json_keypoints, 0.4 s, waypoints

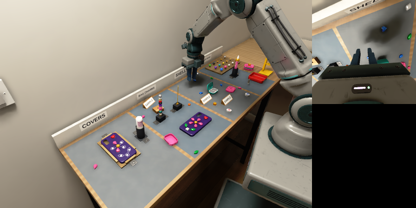R 551 -222 72, 1 1 -100, -45 -89 -1, 22. Base. Camera 205 657 611, 44 -66 -61, -85 -53 -4
{"arm": {"points": [549.6, -222.9, 192.2, 560.1, -203.4, 72.4, 541.2, -240.9, 72.1]}, "base": [0.0, 0.0, 0.000]}

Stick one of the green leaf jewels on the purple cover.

{"arm": {"points": [488.1, -374.2, 181.9, 499.8, -356.0, 62.0, 477.9, -391.8, 61.8]}, "base": [-0.1, 0.0, 0.000]}
